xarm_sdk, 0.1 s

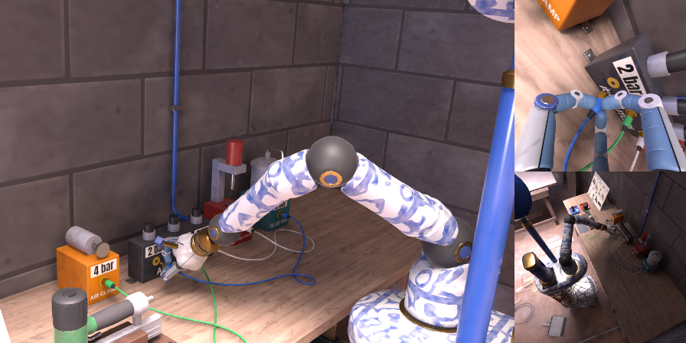R 662 243 52, 76 -3 -64, 29 -88 39, 12, tips 0 -15 132, 10 5 131, -13 8 133. Base. Camera -313 1124 693, 60 -75 -28, -77 -64 6
arm.set_servo_cartesian([662.2, 242.9, 52.0, 149.0, -41.2, 39.9])
arm.set_gripper_position(70)
arm.move_thumb(0.0, -15.1, 132.4)
arm.move_index(9.9, 5.0, 131.1)
arm.move_middle(-12.7, 8.4, 132.6)
base.move(0.0, 0.0, 0.0)

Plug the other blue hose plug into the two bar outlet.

arm.set_servo_cartesian([663.7, 242.9, 52.4, 149.1, -40.8, 39.6])
arm.set_gripper_position(0)
arm.move_thumb(0.0, -6.2, 125.7)
arm.move_index(9.2, 4.7, 131.3)
arm.move_middle(-2.9, -2.7, 122.7)
